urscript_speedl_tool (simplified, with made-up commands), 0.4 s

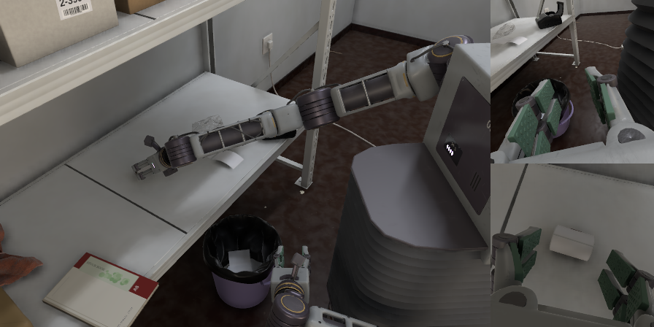R -304 857 1001, -54 65 53, 71 3 70, 89. L 115 843 629, 16 38 91, 98 -13 -11, 47. Camera 1357, 0 65 76, 100 0 0

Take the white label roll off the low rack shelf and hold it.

right: speedl(in_tool([0.001, -0.002, 0.072, -0.02, 0.01, -0.01]), a=5)
right: rq_move(53)
left: speedl(in_tool([0.000, 0.000, 0.000, 0.00, 0.00, 0.00]), a=5)
left: rq_move(149)
